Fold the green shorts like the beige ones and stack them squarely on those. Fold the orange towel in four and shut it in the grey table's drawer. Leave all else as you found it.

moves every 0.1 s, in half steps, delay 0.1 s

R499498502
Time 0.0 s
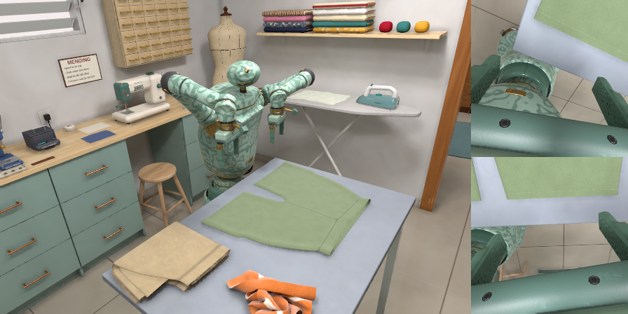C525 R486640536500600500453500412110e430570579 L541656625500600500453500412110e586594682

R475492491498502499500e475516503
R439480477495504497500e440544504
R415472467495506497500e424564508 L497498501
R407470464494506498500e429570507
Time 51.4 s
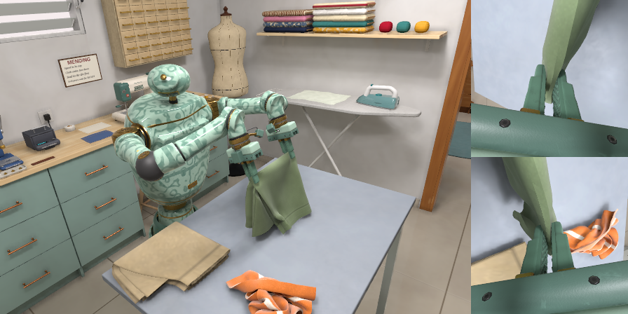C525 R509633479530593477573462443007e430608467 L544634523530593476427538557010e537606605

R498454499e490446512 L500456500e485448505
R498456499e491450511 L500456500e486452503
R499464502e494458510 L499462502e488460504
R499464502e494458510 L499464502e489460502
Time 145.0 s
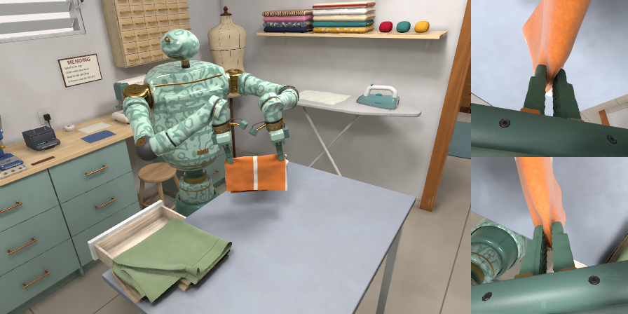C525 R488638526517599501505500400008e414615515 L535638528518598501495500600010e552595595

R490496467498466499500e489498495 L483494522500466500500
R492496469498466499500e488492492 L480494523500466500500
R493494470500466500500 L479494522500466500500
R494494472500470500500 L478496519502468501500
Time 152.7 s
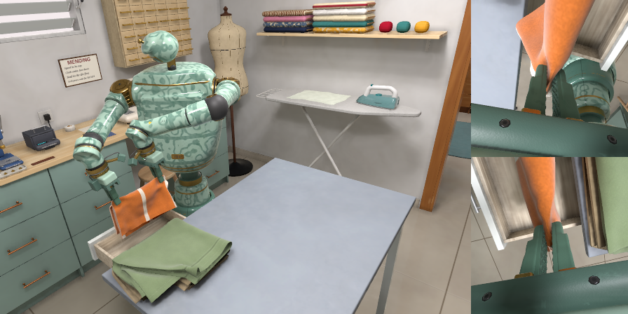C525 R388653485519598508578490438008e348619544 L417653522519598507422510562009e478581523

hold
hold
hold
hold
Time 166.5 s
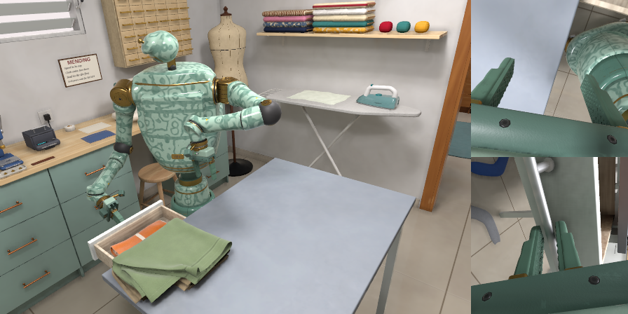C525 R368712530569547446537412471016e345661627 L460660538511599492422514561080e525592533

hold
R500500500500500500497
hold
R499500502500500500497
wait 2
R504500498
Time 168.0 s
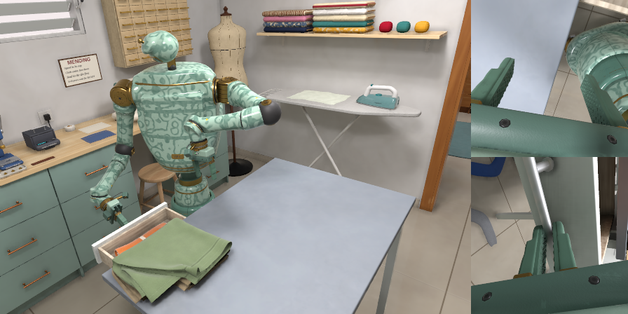C525 R376712524569547445537412471010e349662622 L460660538511599492422514561080e525592533

R533502474
R533502474e524506477
R533502474e525506476
R532502476e521506475
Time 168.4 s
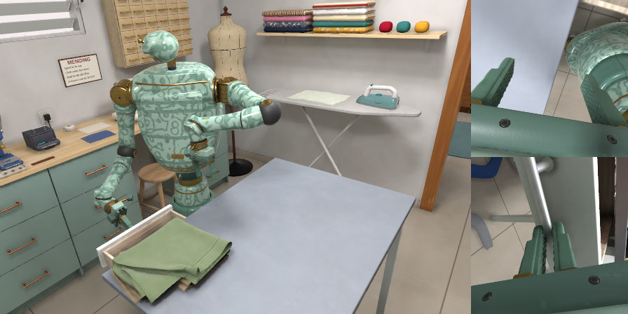C525 R383712519569547445537412472010e353663617 L460660539511599492422514561080e525592533

R532502476e518504476
R532502476e518504476
R533502474e519504474
R533502474e519502474
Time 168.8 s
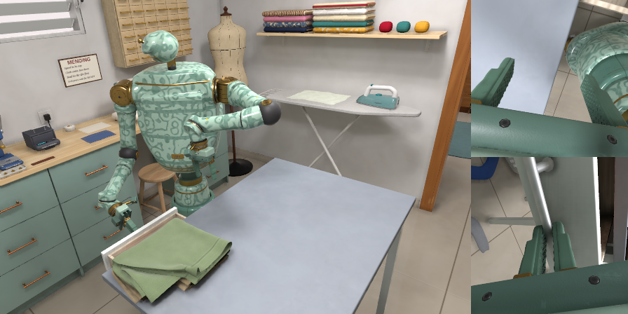C525 R389712514569547445537412472010e357664613 L460660539511599492422514561080e525592533

R533502474e519502474
R532502476e519502474
R532502476e519500474
R533502474e520498472
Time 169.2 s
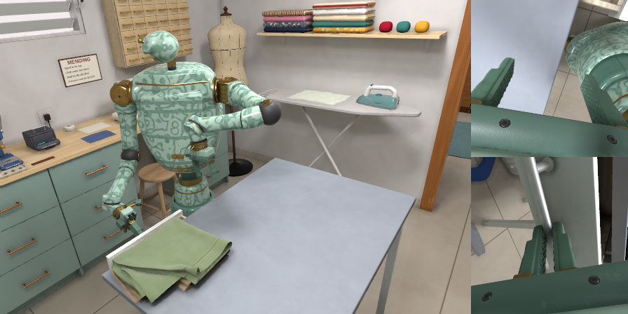C525 R396712508569547445537412472010e361664608 L460660539511599491422514561080e525592533

R533502474e520498472
R532502476e520500472
R532502476
R532502476
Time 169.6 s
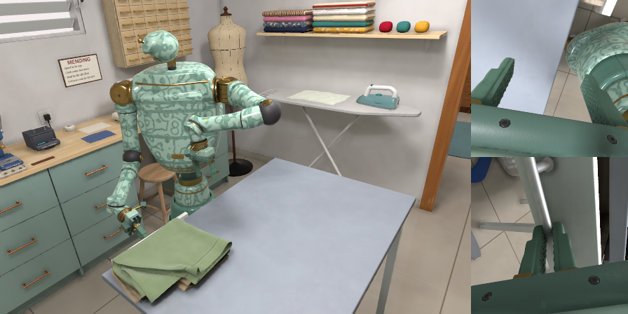C525 R402712504569547445537412472010e364664604 L460660539511599492422514561080e525592533

R532502476
R532502476503500499500
R533502474
R532502476
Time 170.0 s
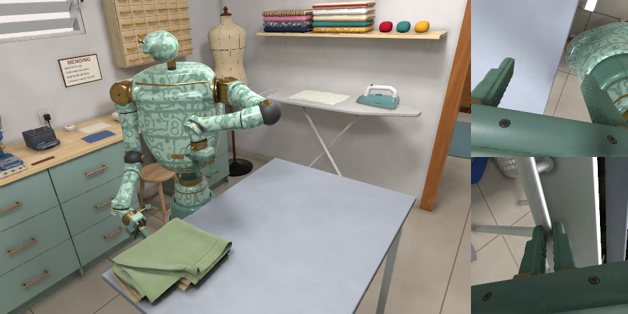C525 R409712498569547445537412471010e367663598 L460660539511599491422514561080e525592533

R531502477
R524502482
R516502489
R513502491
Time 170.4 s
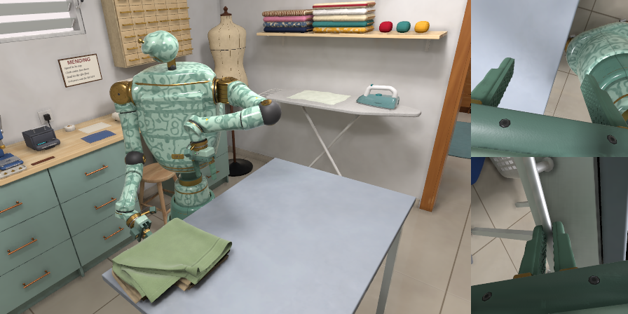C525 R414712494569547445537412471010e370662593 L460660538511599492422514561080e525592533

R512502493
R512502493
R512502493
R513502491
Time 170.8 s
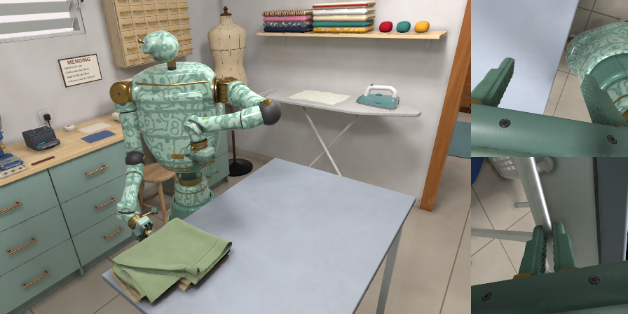C525 R416712492569547445537412471010e372661591 L460660538511599492422514561080e525592533

R512502493
R508502495
hold
hold
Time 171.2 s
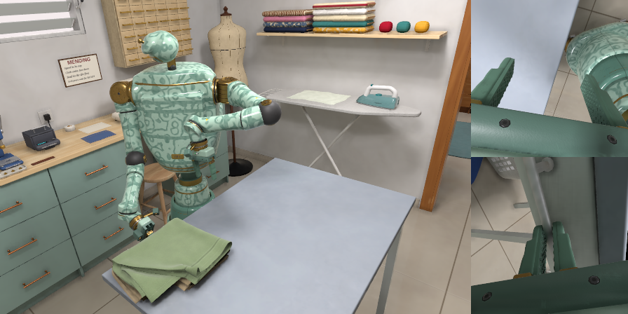C525 R418712491569547445537412471010e373661589 L460660538511599492422514561080e525592533

R503502499
R507502497
R508500495
R507500497
R508500495
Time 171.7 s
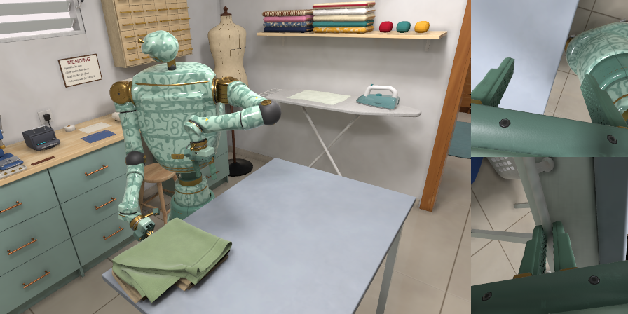C525 R418712491569547445537412471010e373660588 L460660539511599492422514561080e525592533

R510500492
hold
hold
hold
R507498497
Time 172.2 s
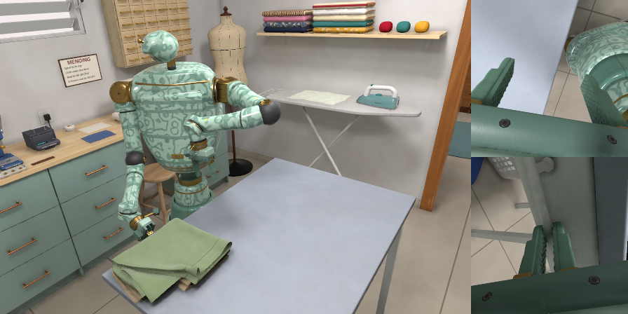C525 R418712491569548446538412471010e373660588 L460660539511599491422514561080e525592533

R503498499499500497520
R503498499
hold
hold
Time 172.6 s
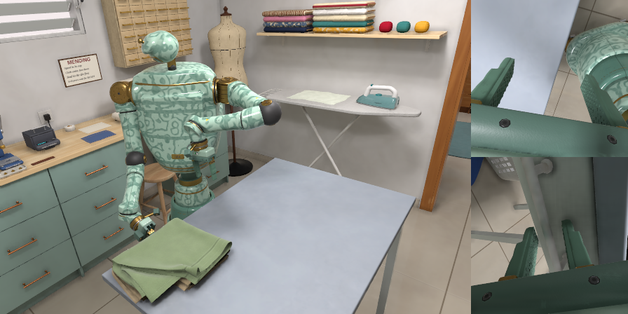C525 R419712490570547446537412471030e373660588 L461660538511599492422514561080e526592533

R496498502
R486492510
R476484518500500500503
R473480520
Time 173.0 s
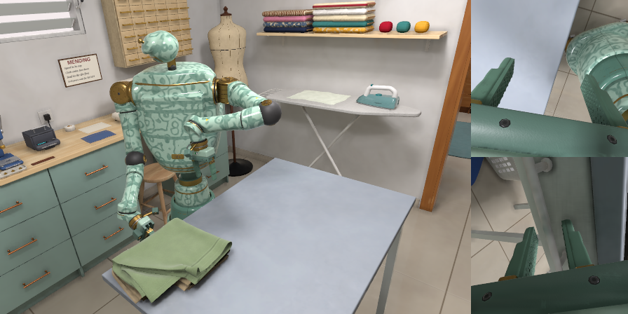C525 R417711492570547446537412471032e372661589 L461660538511599492422514561080e525592533

R472482522e489508531
R474482522500500500500
R472480522500500500526 L500500500500500500510
R463472524502500504500
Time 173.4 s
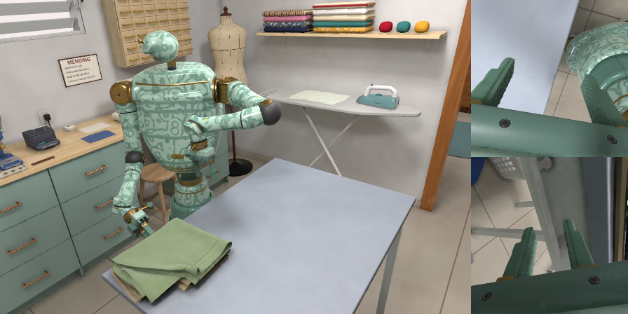C525 R411707496570547446537412471047e369663596 L460660538511599492422514561082e525592533

R457462527505500508526 L499498502500500500510
R454456527506500509500
R453456529507498507525 L500500500498500499510
R452456526507498507500e465500521 L500500500
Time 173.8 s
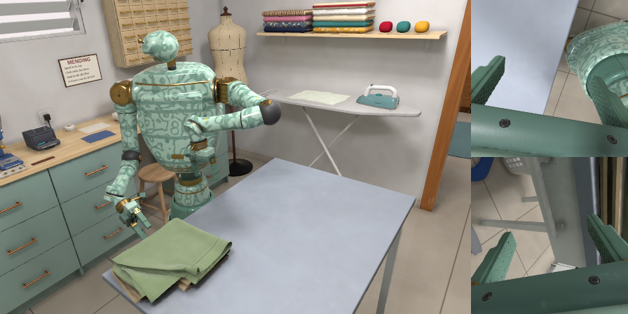C525 R400697503566553448542415467109e360664604 L460660538511599491422514561110e525592533

R455460526507500507500 L500500500500500500500
R473474516504500505500
R490490505
hold
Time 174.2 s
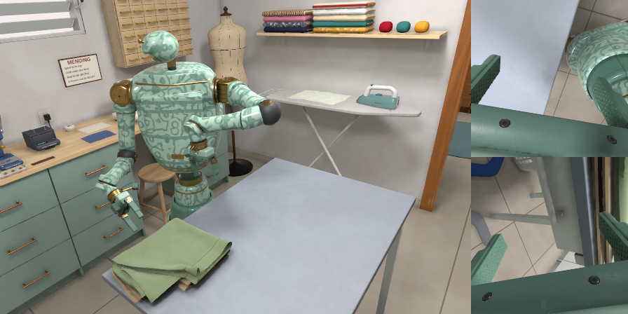C525 R394692507564557449545418464109e356664607 L460660538511599491422514561110e525592533

hold
hold
hold
hold
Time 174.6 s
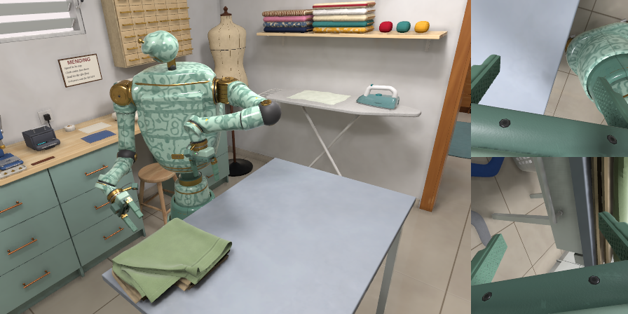C525 R394692506565557450545418465109e356664607 L460660538511599491422514561110e525592533

hold
hold
hold
hold
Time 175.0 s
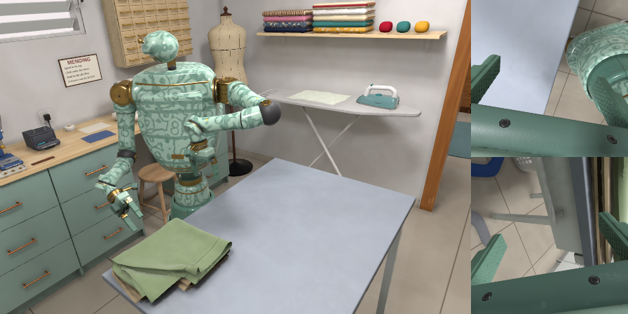C525 R394692506565557450545418465109e356664607 L460660538511599491422514561110e525592533

done
